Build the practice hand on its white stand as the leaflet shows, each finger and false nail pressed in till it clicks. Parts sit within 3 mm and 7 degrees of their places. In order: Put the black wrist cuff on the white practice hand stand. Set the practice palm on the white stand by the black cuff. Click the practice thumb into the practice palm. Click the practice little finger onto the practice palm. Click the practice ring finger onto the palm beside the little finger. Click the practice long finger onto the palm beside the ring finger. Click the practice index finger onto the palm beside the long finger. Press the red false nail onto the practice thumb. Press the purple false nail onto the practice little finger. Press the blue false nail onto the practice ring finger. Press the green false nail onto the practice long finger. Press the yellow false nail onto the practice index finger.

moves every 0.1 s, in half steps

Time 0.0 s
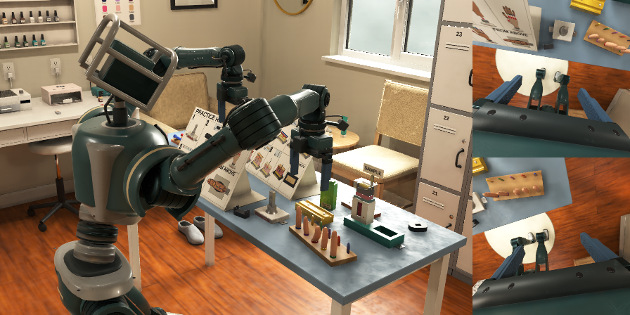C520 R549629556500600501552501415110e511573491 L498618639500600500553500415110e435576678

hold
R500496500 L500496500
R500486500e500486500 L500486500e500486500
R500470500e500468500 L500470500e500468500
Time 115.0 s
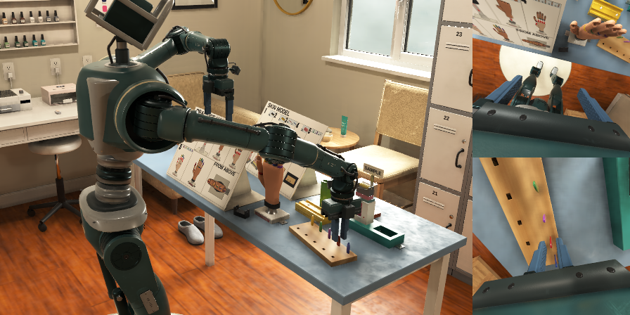C520 R580693597502600501590498543020e527604553 L487616655500600500559500419110e451564721

R500500502500502500480
hold
hold
hold
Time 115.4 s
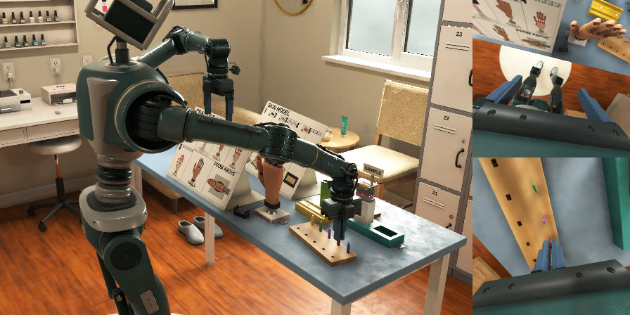C520 R580693597502600501591498542003e527604553 L487615655500600500559500419110e451564721

hold
hold
hold
hold
R500478500
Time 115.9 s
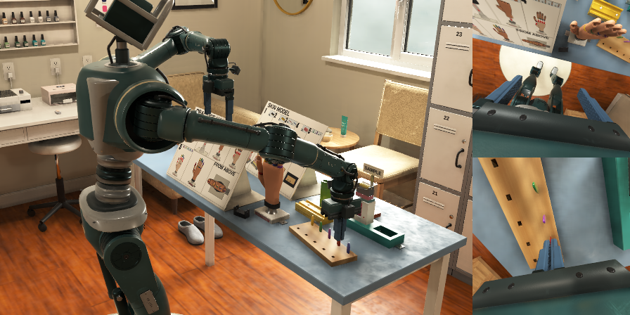C520 R580693597502600501591498542002e527604553 L487615655500600500559500419110e451564721

R500450500500504500500
R500420500500522500500
R498404498498540500500e502438476
R498398498498554502500
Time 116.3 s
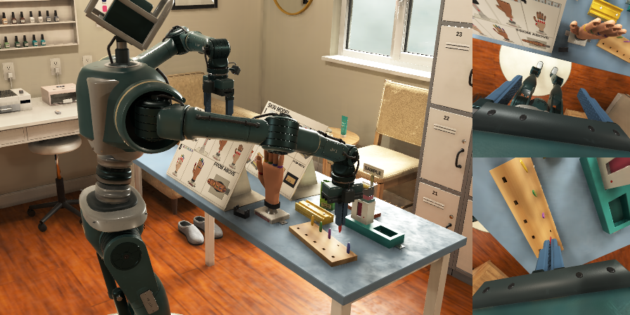C520 R580677597503600500596497528002e528594548 L487615655500600500559500419110e451564721

R498400500500562502500
R495404506500564502500
R489408513498564502500
R473418531498566500500e497452506
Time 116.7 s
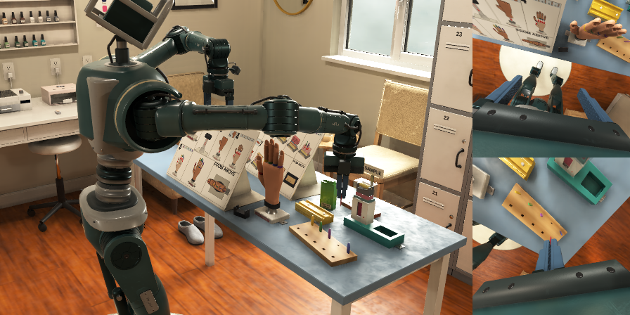C520 R579659598502600499599498487002e528583546 L487616654500600500559500419110e451564721

R456428552500566500500e497450514
R445434565500566502500e496452524
R440436570500566502500
R440438570500566500500
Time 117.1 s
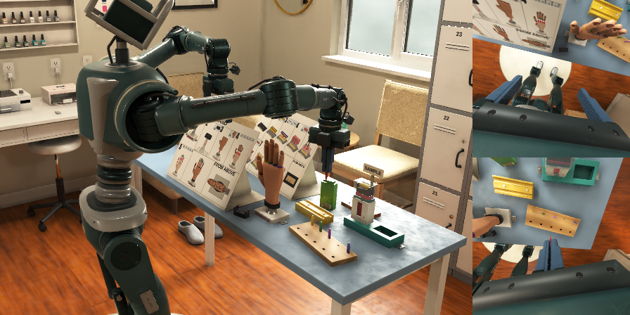C520 R568641611500600499577499437002e527573550 L487616655500600500559500419110e451564721

R442438570500566500500
R440438570500566502500
R440438570500566500500e487456545
R442438570500566500500e483452548
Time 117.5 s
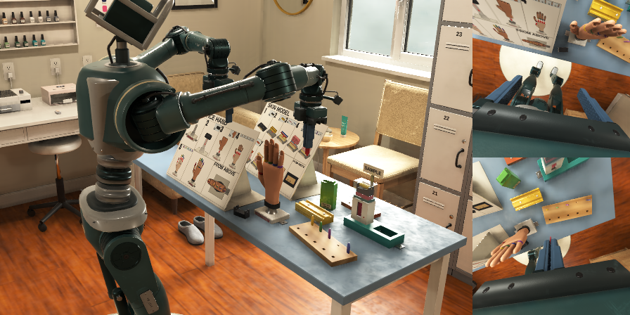C520 R555628627500600499538499408002e525564558 L488616655500600500559500419110e451564721

R442440570500566500500e481456550
R443456568500566500500e483468550
R443474568502566500500e483474552
R442488570502566500500e480478554
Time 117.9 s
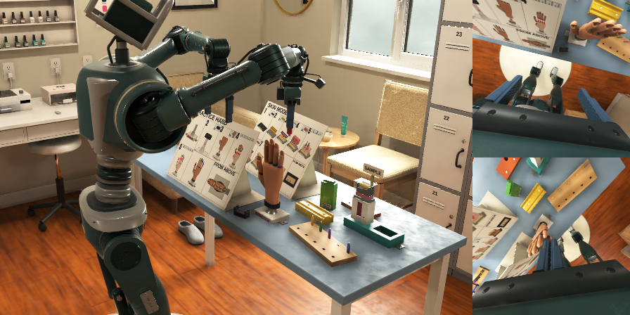C520 R542618642499600500490500401002e521557570 L487616655500600500559500419110e451564721

R442496570502566500500e478480558
R442500570500566498500e476484560
R442500570500566498500e474488560
R442504570502566498500e472490561
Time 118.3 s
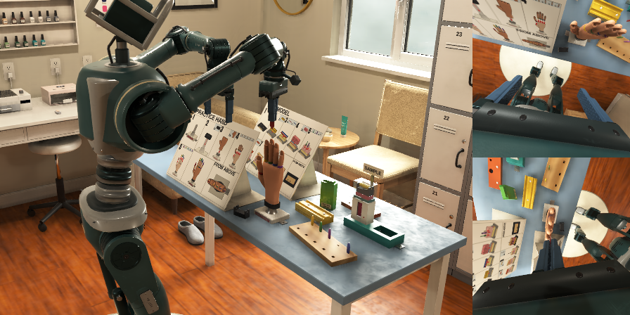C520 R529617657499600501444500417002e515553583 L487615655500600500559500419110e451564721

R445516567502562498500e472496559
R461558546502544500500e485514547
R479602524502524500500
R493614509502510500500
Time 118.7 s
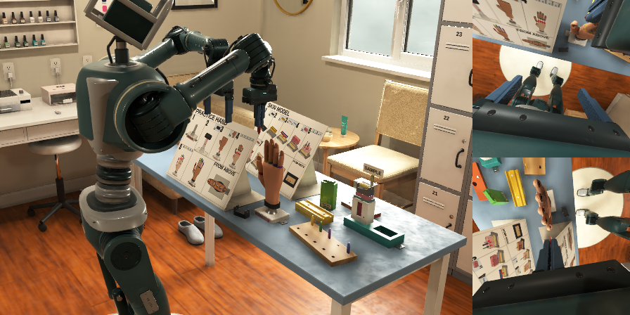C520 R520629667500600502420501440002e512556593 L487616655500600500559500419110e451564721

R500598502
R500572498500500500500
R500550498
R500526500e499508508
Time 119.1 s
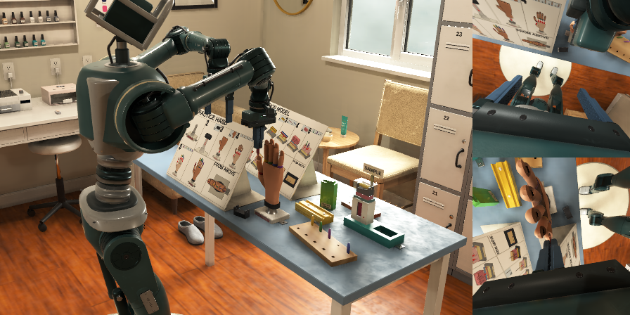C520 R520646668500600502419501441002e515564596 L487615655500600500559500419110e451564721

hold
R500498500
hold
hold
hold
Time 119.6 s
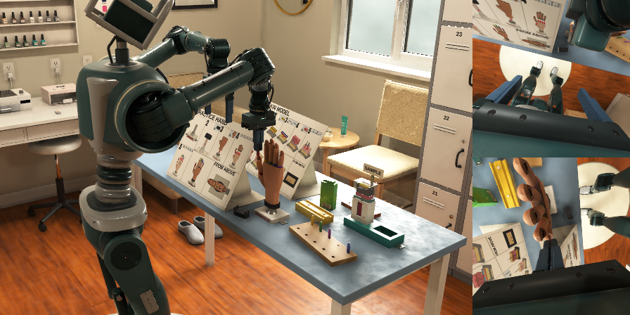C520 R520647668500600502419501441002e514564596 L487616655500600500559500419110e451564721

R499496506498500498500
R501492512496500498500
R501496510
R500504504498500500500
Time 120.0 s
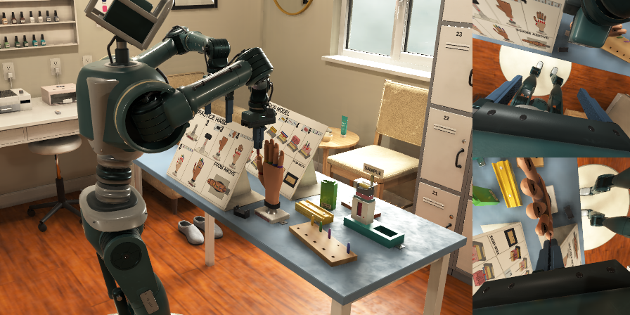C520 R520646669501600500419501441002e513565599 L487615655500600500559500419110e451564721

R500508500
R502506498
R502506498
R500508500
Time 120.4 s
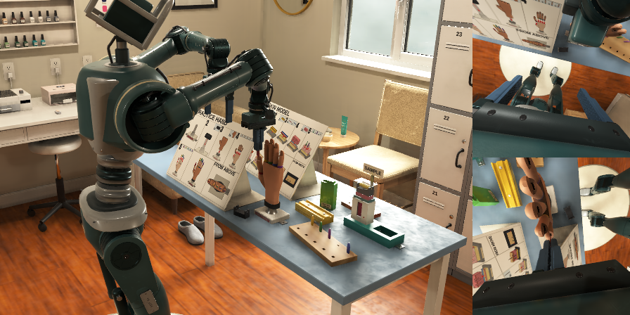C520 R520647669501600500419501441002e513565599 L487615655500600500559500419110e451564721

R500512500
R500512500
hold
hold
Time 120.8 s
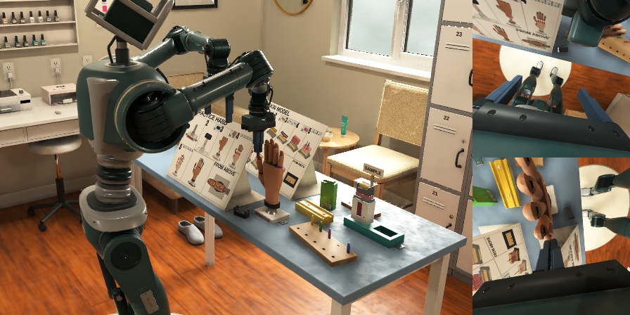C520 R520649669501600500419501441002e513566599 L487615655500600500559500419110e451564721

hold
R500506500
R500514500
R500518498
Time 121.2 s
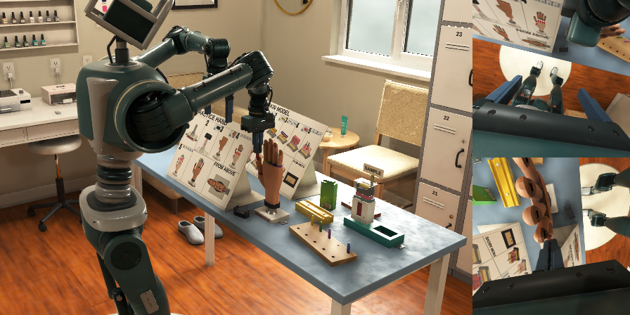C520 R520650670501600501419501441002e513567599 L487615655500600500559500419110e451564721

R502522496
R504524496
R504524496
hold
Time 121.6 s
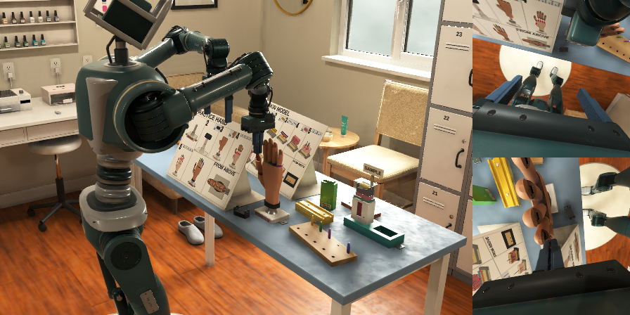C520 R520650670501600501419501441002e513567599 L487615654500600500559500419110e451564721

R502522496
R502512496
R502504496
R502496498
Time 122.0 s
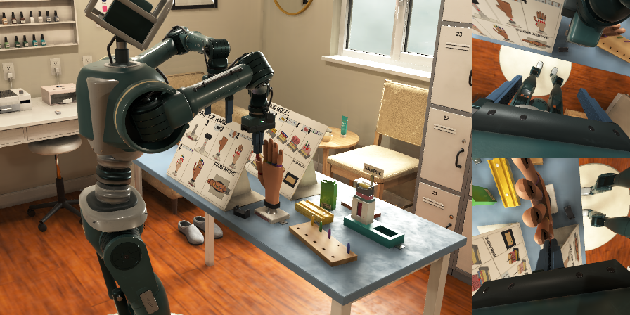C520 R520650669500600500419501441002e514567599 L487616655500600500559500419110e451564721

R502492498
R500490500
R500492500
hold
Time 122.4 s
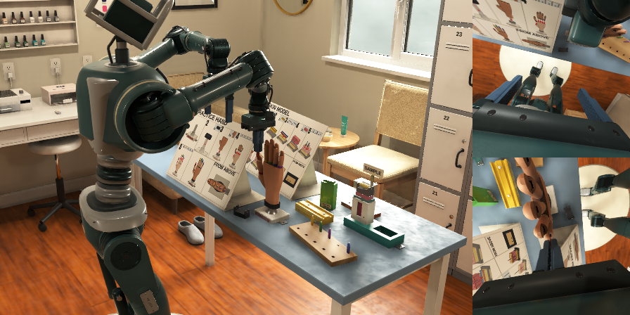C520 R520648669501600500419501441002e513566599 L487615655500600500559500419110e451564721

hold
hold
R500494500
R500488500
R496488498
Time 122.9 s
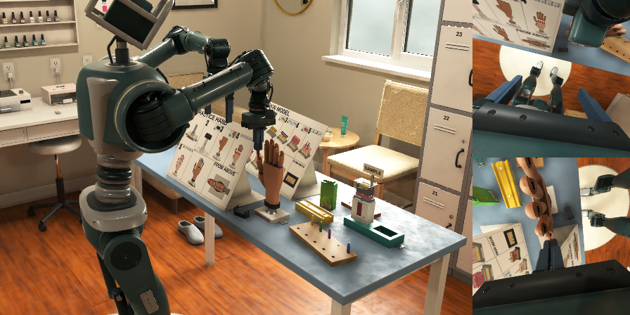C520 R520647669501600500419501441002e513566599 L487615655500600500559500419110e451564721

R494492495
R496494498
R498498500
hold
hold
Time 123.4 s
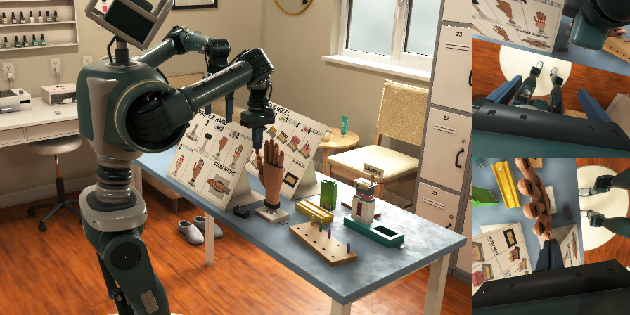C520 R520646669501600500419501441002e513565598 L487615655500600500559500419110e451564721

R504502502502502500500
R506504505e498500504
R506506503
R502506502500502500500
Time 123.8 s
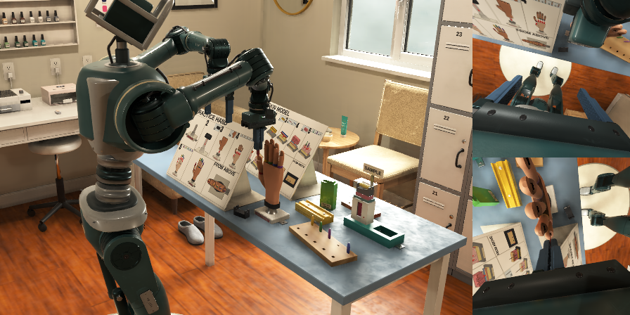C520 R520647669501600501419501442002e513565598 L487616655500600500559500419110e451564721

R500506500
R500508500
R500510500
R500508500
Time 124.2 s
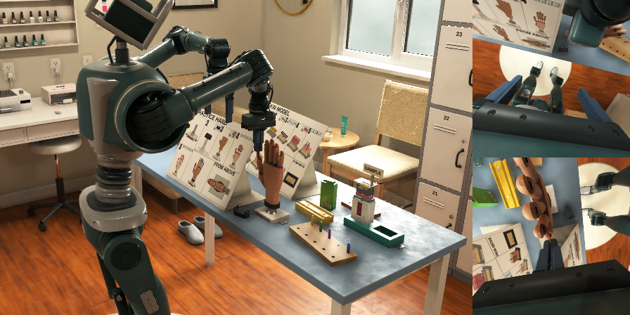C520 R520648669501600501418501443002e513566599 L487615655500600500559500419110e451564721

R500504500
R500502500
hold
hold
R500504500
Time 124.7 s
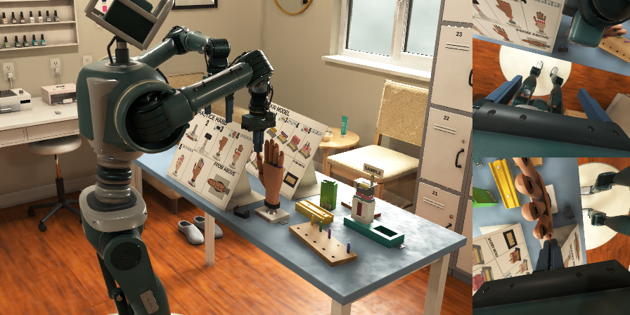C520 R520649669501600501418501443002e513566599 L487615655500600500559500419110e451564721

R500506500500500500511
hold
hold
hold
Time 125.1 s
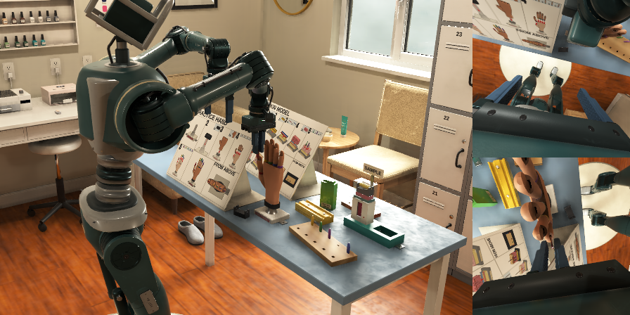C520 R520650669501600501418501443013e513567599 L487615655500600500559500419110e451564721

hold
R500498500
R500496500500500500487
R500496500
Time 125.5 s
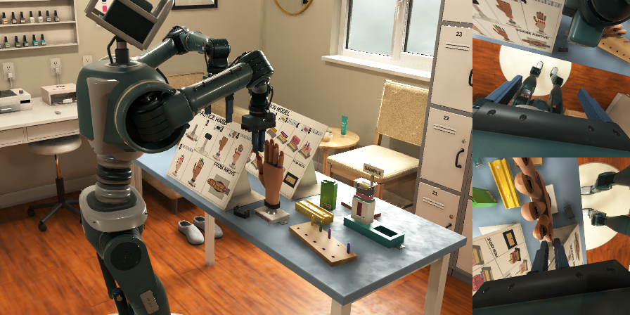C520 R520649669501600501418501443008e513566599 L487615655500600500559500419110e451564721

hold
hold
hold
hold
R500506500
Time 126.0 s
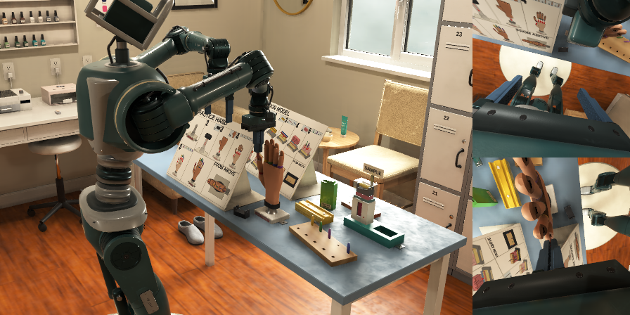C520 R520649669501600501418501443002e513566599 L487615655500600500559500419110e451564721

R500512500
R500520498
R502526496
R502528496
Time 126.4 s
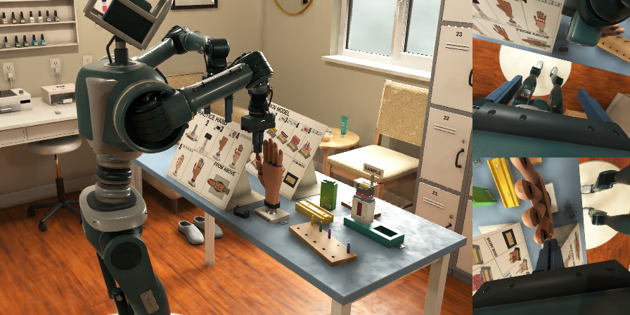C520 R520650670501600502418501443002e514567599 L487615654500600500559500419110e451564721

R502528498
R502526498
R502524498
R502512498
R502500498
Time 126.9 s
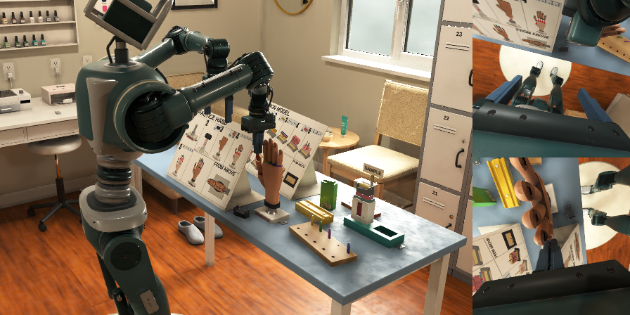C520 R520650669500600501418501443002e514567599 L487616654500600500559500419110e451564721

R502492500
R500488500
R500488500
R500492500
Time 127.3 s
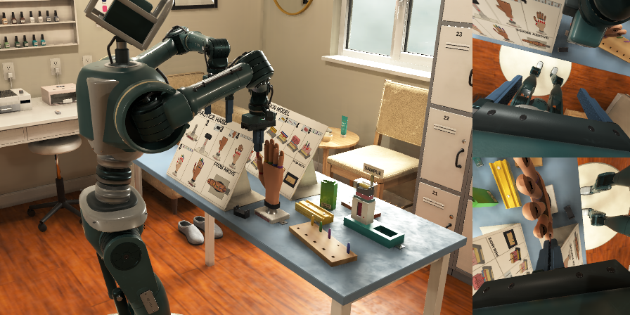C520 R520648669501600501418501443002e514566599 L487615655500600500559500419110e451564721

hold
hold
hold
R505502494502500500500e500494496
R509504491
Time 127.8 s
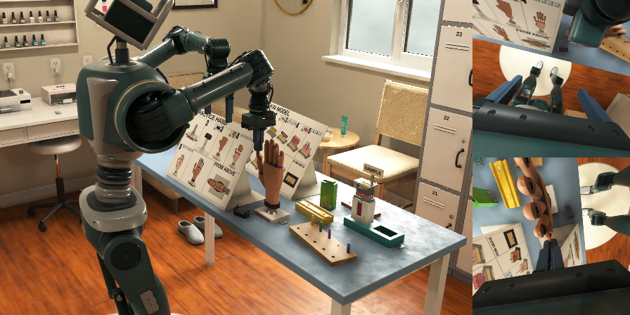C520 R521648669501600501418501443002e514566598 L487615655500600500559500419110e451564721

R507504493
R502506496
R500508500
R500508500
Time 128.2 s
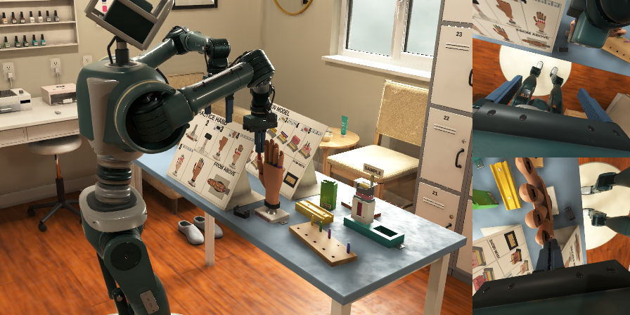C520 R522649668501600502418501443002e514566597 L487615655500600500559500419110e451564721

R500510500
R500510500
hold
hold
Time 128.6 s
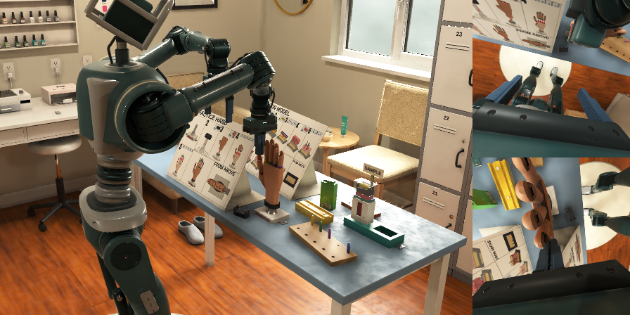C520 R522651668501600502418501443002e514567598 L487615655500600500559500419110e451564721

R500500500
hold
R500502500
R500508500
R500514500
R500520498
R502526496
